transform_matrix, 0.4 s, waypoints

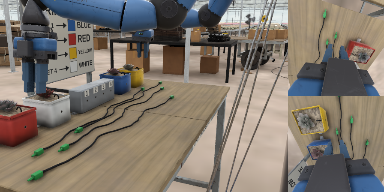R 588 -311 979, 6 -14 -99, -100 -6 -5, 25. L 546 451 978, -1 14 -99, 100 6 0, 25. Base. Camera 11 992 1144, 39 -89 -25, -92 -40 1
right matrix: 0.049 -0.997 0.057 0.588 -0.989 -0.057 -0.137 -0.311 0.140 -0.050 -0.989 0.979; gripper: 0.025
left matrix: -0.063 0.998 -0.008 0.546 0.988 0.064 0.139 0.451 0.139 0.001 -0.990 0.978; gripper: 0.025
base: 0.000 0.000 0.000

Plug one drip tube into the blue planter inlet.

right matrix: 0.050 -0.997 0.056 0.589 -0.989 -0.057 -0.137 -0.311 0.140 -0.049 -0.989 0.876
left matrix: -0.062 0.998 -0.008 0.545 0.988 0.063 0.138 0.451 0.139 0.000 -0.990 0.875
